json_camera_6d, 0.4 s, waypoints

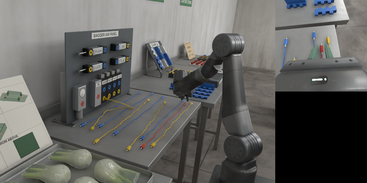R 287 43 1620, 26 51 82, 90 18 -40, 24. Base. Camera 538, 6 -95 -29
{"arm": {"position": [0.287, 0.043, 1.620], "rotation": [0.352, -0.841, 0.412, 0.900, 0.183, -0.395], "gripper": 0.024}, "base": [0.000, 0.000, 0.000]}

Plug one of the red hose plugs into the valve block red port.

{"arm": {"position": [0.285, 0.069, 1.627], "rotation": [0.351, -0.841, 0.413, 0.901, 0.181, -0.395], "gripper": 0.024}, "base": [0.000, 0.000, 0.000]}
